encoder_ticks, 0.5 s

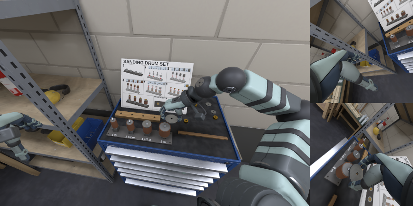R joints 121 74 90 128 70 -19 -74, 403 -223 154, 1 0 -100, 65 76 1, 49, tips 12 2 104, 20 63 105, 5 64 105, -8 35 48. L joints 169 45 60 126 73 -23 -13, 399 198 273, 1 -1 -100, -100 0 -1, 81, tips 13 10 103, 18 -89 104, 3 -89 105, -11 -90 102. Torso joints 769. Base. Camera 130 -33 548, 67 -29 -68, -39 -92 0
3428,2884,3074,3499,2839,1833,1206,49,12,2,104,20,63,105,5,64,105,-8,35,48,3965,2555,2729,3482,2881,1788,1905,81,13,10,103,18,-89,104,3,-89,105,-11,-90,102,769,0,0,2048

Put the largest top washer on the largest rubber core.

3414,2849,3065,3487,2807,1833,1194,35,13,11,104,19,57,104,5,63,104,-8,35,47,3966,2557,2729,3483,2881,1788,1904,81,13,10,103,18,-89,104,3,-89,105,-11,-90,102,769,0,0,2048
